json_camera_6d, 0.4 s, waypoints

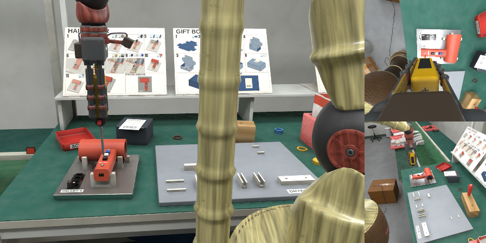R -216 -37 834, -2 95 32, -12 -32 94, 41. Base. Camera 475, 1 -95 -32
{"arm": {"position": [-0.216, -0.037, 0.834], "rotation": [-0.993, 0.021, -0.117, -0.118, -0.317, 0.941], "gripper": 0.041}, "base": [0.000, 0.000, 0.000]}

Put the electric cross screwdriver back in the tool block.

{"arm": {"position": [-0.106, -0.098, 0.914], "rotation": [-0.997, 0.006, -0.074, -0.072, -0.319, 0.945], "gripper": 0.032}, "base": [0.000, 0.000, 0.000]}
